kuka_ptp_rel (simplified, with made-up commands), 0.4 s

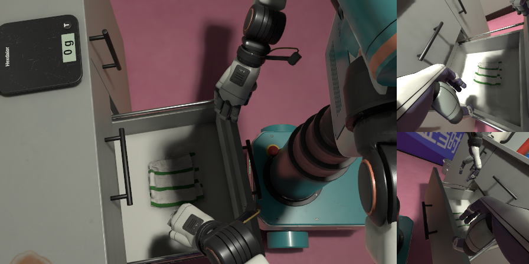R joints 13 64 -71 138 5 -37 33, 210 -81 598, -5 13 -99, 58 81 8, 40, tips 15 20 122, 21 75 123, 4 75 123, -13 76 119, -28 77 107. L joints 0 64 -37 134 26 -53 26, 311 194 602, -11 7 -99, -81 57 13, 40, tips 15 -20 122, 21 -75 123, 4 -75 123, -12 -75 119, -28 -77 107. Torso joints 261. Camera 311 282 1497, 0 -32 -95, -100 1 0

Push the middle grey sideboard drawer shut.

R: PTP_REL {A1 -20.07, A2 2.92, A3 7.24, A4 -3.41, A5 -29.33, A6 18.44, A7 18.82}
R: GRIP(40.1)
L: PTP_REL {A1 0.03, A2 -0.02, A3 -0.01, A4 -0.11, A5 0.05, A6 0.04, A7 -0.03}
L: GRIP(40.2)
